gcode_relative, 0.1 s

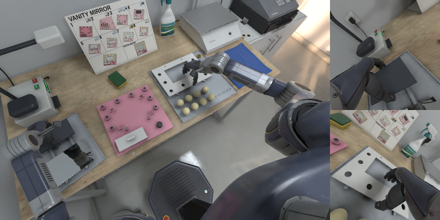R 537 -282 938, 0 4 -100, 100 2 0, 75, tips 15 2 125, 21 92 125, 4 92 125, -13 93 121, -27 93 108. L 561 434 933, 0 0 -100, -98 -18 0, 85, tips 15 4 124, 24 -96 125, 6 -97 125, -10 -40 59, -21 -40 54. Base. Camera 153 118 1611, 37 -24 -90, -49 -87 3

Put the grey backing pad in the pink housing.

T1 G91 G1 X0.0 Y0.0 Z0.0 A0.0 B0.0 C0.0 S74.9
T2 G91 G1 X-2.0 Y-18.8 Z2.6 A0.0 B0.0 C-0.9 S70.7
